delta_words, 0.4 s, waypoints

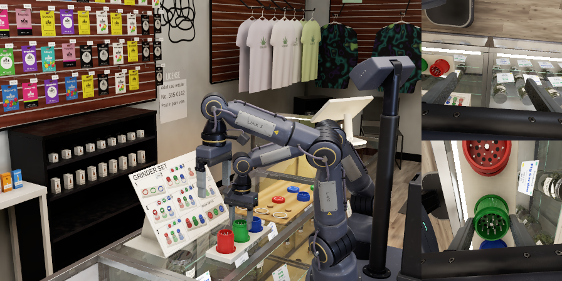R 103 673 1562, 0 100 0, -86 0 51, 55. L 8 424 1239, 0 100 0, -55 0 -83, 110. Base. Camera 748, 0 23 97, 100 0 0

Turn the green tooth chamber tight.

R down 6 near 1 cw 38 close 9 L left 1 tipaway 0 B500500500
